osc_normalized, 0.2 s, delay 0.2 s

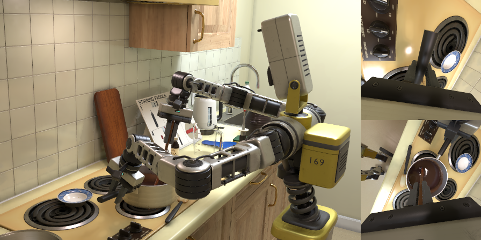R 412 186 241, 9 22 -97, 70 68 22, 9. L 465 404 93, 42 4 -91, 91 3 42, 23. Base. Camera -375 1341 673, 52 -81 -25, -83 -55 4

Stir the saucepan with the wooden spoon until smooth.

[0.137, -0.064, -0.005, -0.023, -0.047, -0.017, 1.00, 0.000, 0.000, 0.000, 0.000, 0.000, 0.000, 0.69, 0.000, 0.000, 0.000]
